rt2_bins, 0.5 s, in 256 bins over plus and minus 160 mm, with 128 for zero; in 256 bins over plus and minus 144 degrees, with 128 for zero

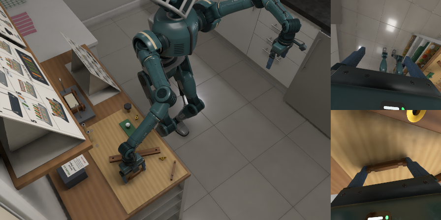R 417 -610 28, 17 -1 -99, 4 100 0, 103. L 540 209 391, 0 0 -100, 0 -100 0, 110. Base. Camera 962 -888 1403, -44 39 -81, 65 76 1

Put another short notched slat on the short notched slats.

0 119 128 152 128 128 131 38 128 128 128 128 128 128 0 128 128 128
